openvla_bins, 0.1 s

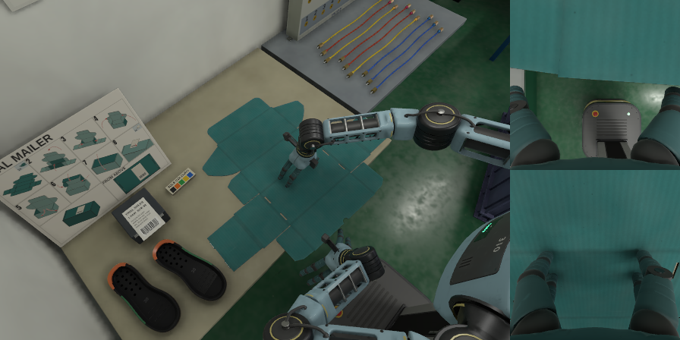R 149 -3 1030, -3 43 90, 76 -58 30, 112, tips 19 -66 131, 19 66 132, -19 66 131, -19 -66 131. L 220 274 963, -27 18 95, 72 -62 32, 112, tips 19 93 114, 19 -94 113, -19 -94 113, -19 94 113. Base. Camera 1722, -1 -48 -88

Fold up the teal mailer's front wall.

128 128 128 128 128 128 255 128 128 128 128 128 128 128 128 128 128 128 128 125 126 127 129 129 131 255 128 128 128 128 128 128 128 128 128 128 128 128 128 128 128
